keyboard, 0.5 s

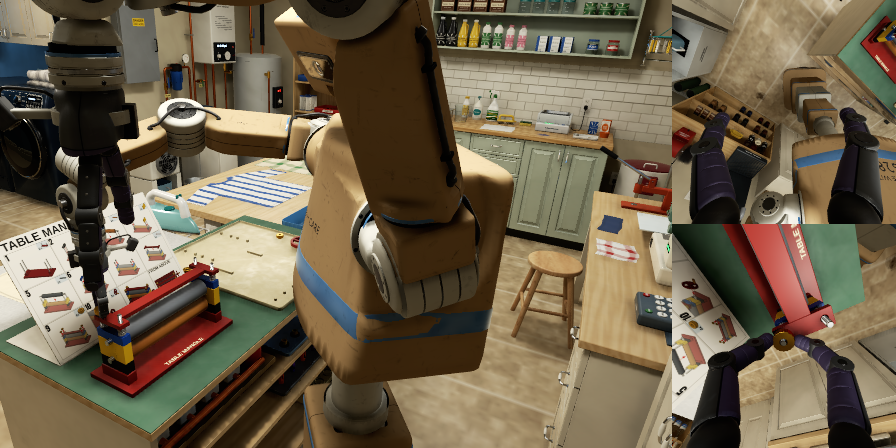R -457 547 845, 0 100 0, 57 0 -82, 21, tips 0 -20 146, 0 18 146. L -216 205 439, 0 100 0, -20 0 98, 126, tips 0 75 146, 0 -74 147. Base. Camera 725, 2 38 93, 100 -4 0

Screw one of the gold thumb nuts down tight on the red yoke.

R> d1 s1 e57 x15 L> d1
